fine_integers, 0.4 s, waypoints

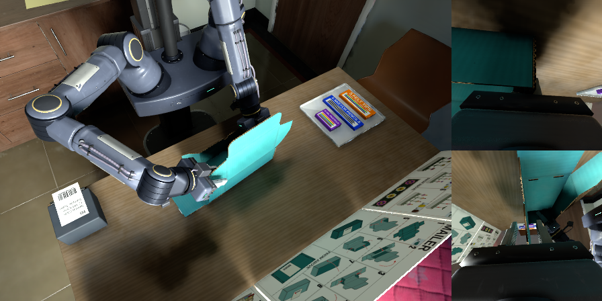R 557 -137 146, -7 74 -67, -100 -9 0, 40. L 478 97 26, 57 6 -82, -11 99 0, 9. Base. Camera 865 -319 847, -44 30 -85, 53 85 2
55669,-13672,14578,-18157,16588,8090,3954,47798,9665,2642,-1355,25321,419,900,0,0,0

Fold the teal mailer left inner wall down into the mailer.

55808,-14768,14487,-18174,16587,8061,3954,47795,9661,2474,-1379,25277,444,440,-2,2,-2
